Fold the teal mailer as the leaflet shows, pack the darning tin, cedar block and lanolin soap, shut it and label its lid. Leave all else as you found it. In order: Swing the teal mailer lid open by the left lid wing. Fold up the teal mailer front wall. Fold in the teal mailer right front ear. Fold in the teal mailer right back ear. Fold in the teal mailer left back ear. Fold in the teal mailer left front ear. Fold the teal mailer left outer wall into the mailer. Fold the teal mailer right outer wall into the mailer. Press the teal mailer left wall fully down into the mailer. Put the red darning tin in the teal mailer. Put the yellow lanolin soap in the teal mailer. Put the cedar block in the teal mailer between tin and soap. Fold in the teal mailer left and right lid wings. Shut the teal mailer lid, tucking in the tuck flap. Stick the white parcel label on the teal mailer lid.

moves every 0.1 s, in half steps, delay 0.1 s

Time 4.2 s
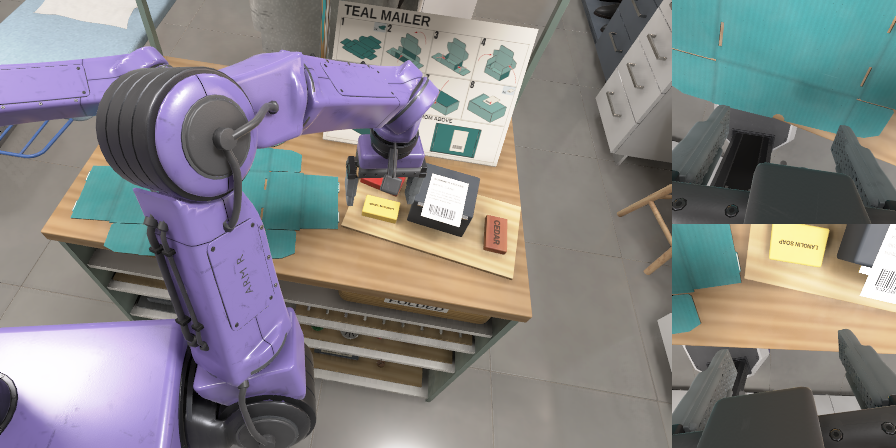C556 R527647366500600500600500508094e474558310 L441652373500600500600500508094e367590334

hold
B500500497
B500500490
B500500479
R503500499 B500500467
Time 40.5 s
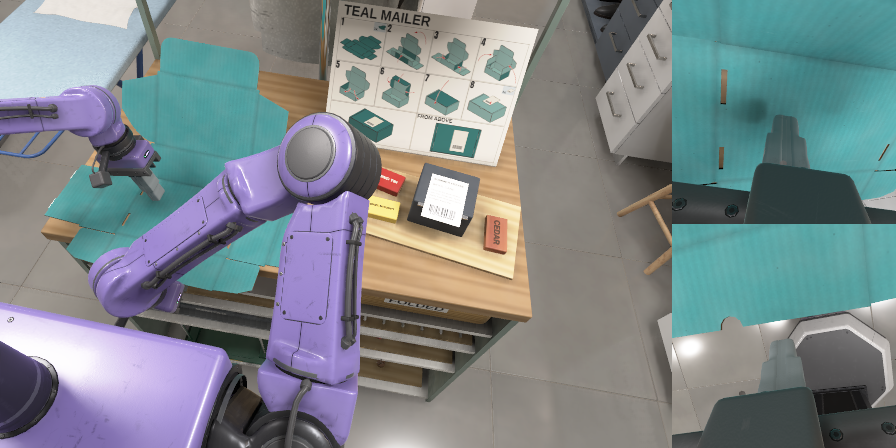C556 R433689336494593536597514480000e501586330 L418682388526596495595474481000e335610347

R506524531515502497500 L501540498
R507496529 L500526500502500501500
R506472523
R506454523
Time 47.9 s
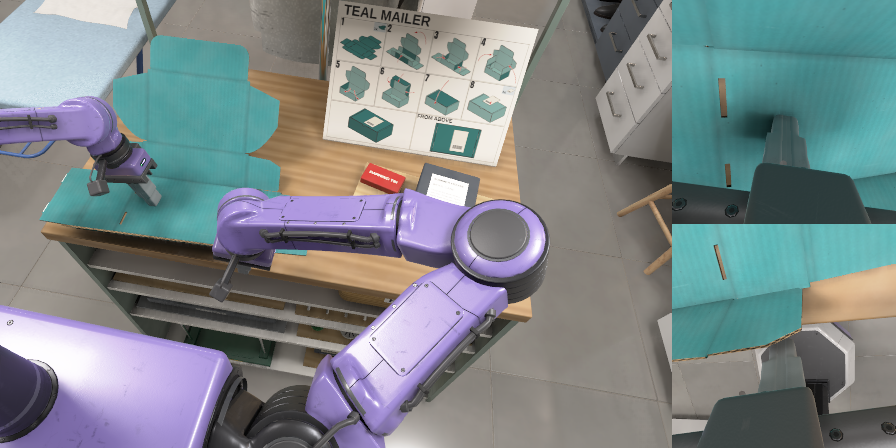C556 R468679347485597520598517489000e549596310 L415686388526596496594473481000e333611346

hold
hold
hold
R504502531497500501500
R506500560493498501500
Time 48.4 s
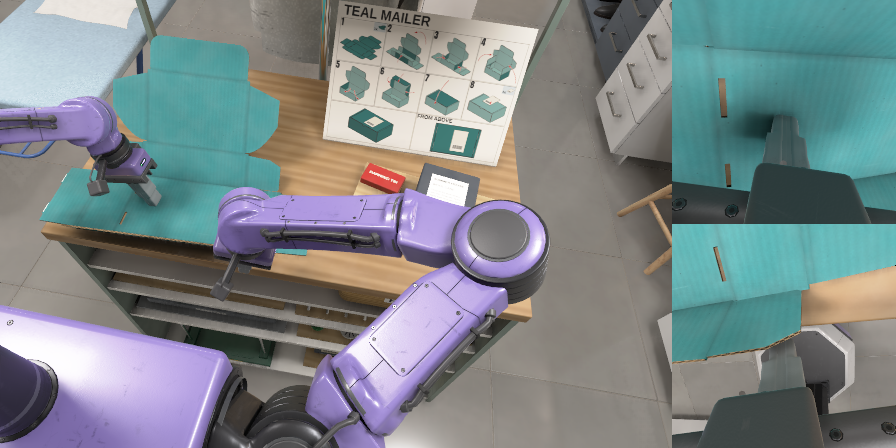C556 R468679348485597520598517489000e549596310 L415686388526596496594473481000e333611346

R508502583490498502500
R504502595490498502500e480518533
R494510596490498502500e470522543
R482512593488498501500e459522551
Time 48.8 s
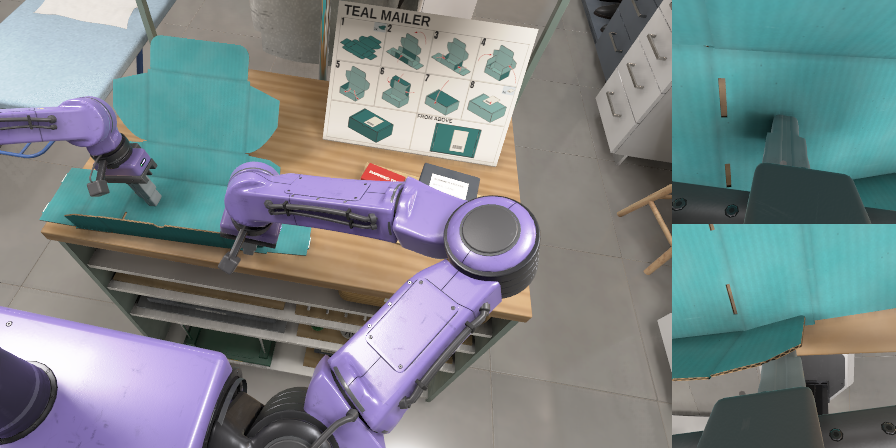C556 R469677358484597516598518489000e548597312 L415686388526596496594474480000e333611346

R465516586488500501500e444518558
R444508575488500501500e434514560
R427498552486498504500e434512555
R414496529484496509500e435512549
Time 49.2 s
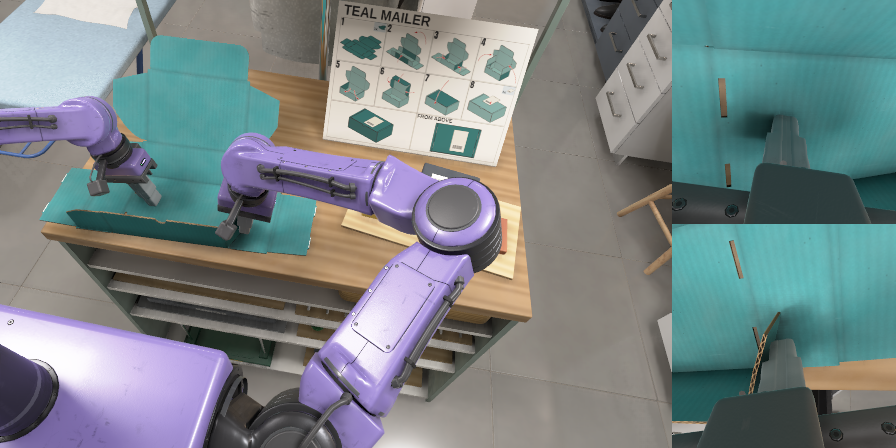C556 R464679370484598509598517489000e540600320 L415686388526596496594473481000e333611346

R410500506482496513500e446518541
R411508484480496516500e454524535
R422516472484496514500e468524526
R437524464489498512500
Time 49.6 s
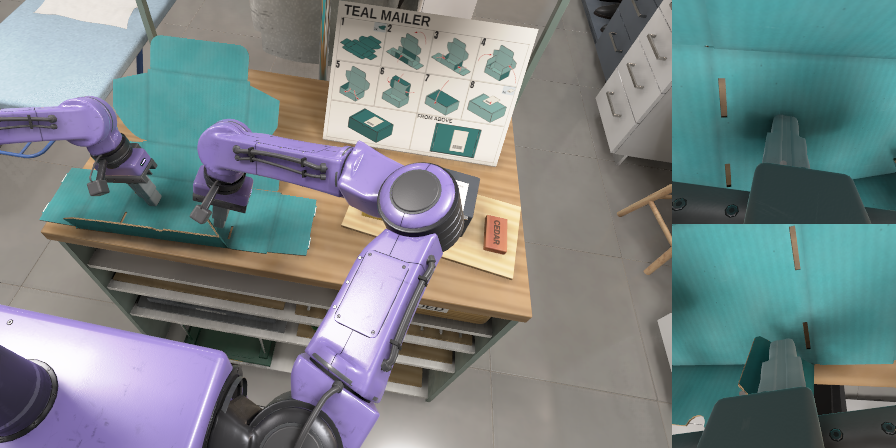C556 R451679371478597500597522489000e531602327 L415686388526596496594473481000e333611346

R460520474
R477516483
hold
R498504508500500500500
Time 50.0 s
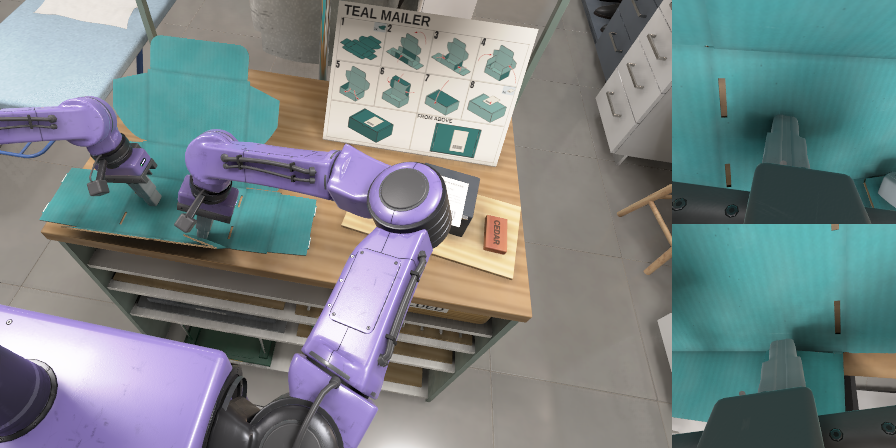C556 R444681367474596496596526489000e529604329 L415686388526596496594473481000e333611346

R507494542504500500500
R520486577511502501500e499506502
R543474598513504505500e517510493
R571468597511504508500e539514482
